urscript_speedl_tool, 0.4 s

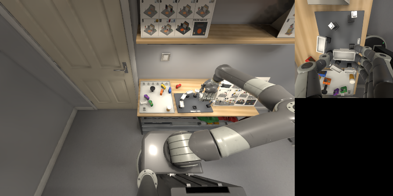R 492 724 506, -4 100 2, -4 2 -100, 64, tips 0 -44 176, 30 39 178, 0 43 178, -30 39 178. Base. Camera 896, 0 84 55, 100 0 0

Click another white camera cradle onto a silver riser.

speedl(in_tool([0.228, 0.050, -0.015, -0.01, 0.01, -0.27]), a=5)
rq_move(174)
set_thumb([0.000, 0.000, 0.000])
set_index([0.000, 0.000, 0.000])
set_middle([0.000, 0.000, 0.000])
set_ring([0.000, 0.000, 0.000])
set_base([0.000, 0.000, 0.000])
